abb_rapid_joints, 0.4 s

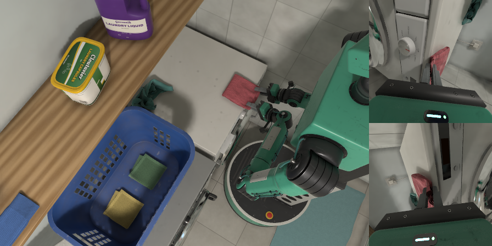R joints -44 -4 -1 116 -6 -10 -88, 335 -232 18, 88 -3 -48, -48 1 -88, 13. L joints 15 6 -94 92 -49 -79 5, 336 -135 17, 86 -20 -46, 47 -1 88, 5. Torso joints 842. Base. Camera 293 577 1403, 19 -31 -93, -87 -49 -2
T_ROB_R: MoveAbsJ [-44.2,-4.2,-0.8,116.1,-6.3,-10.3,-87.5], vmax, fine, tool0;
T_ROB_R: g_MoveTo 13.3;
T_ROB_L: MoveAbsJ [14.6,6.2,-94.1,92.2,-48.7,-79.0,5.3], vmax, fine, tool0;
T_ROB_L: g_MoveTo 4.9;
Set_torso [842.1];
Set_base [0.0,0.0,0.0];

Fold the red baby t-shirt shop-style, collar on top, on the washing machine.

T_ROB_R: MoveAbsJ [-44.3,-4.2,-0.8,115.8,-6.3,-10.0,-87.4], vmax, fine, tool0;
T_ROB_R: g_MoveTo 4.8;
T_ROB_L: MoveAbsJ [14.4,6.2,-94.2,92.0,-49.0,-79.0,5.5], vmax, fine, tool0;
T_ROB_L: g_MoveTo 0.5;
Set_base [0.0,-0.2,0.0];
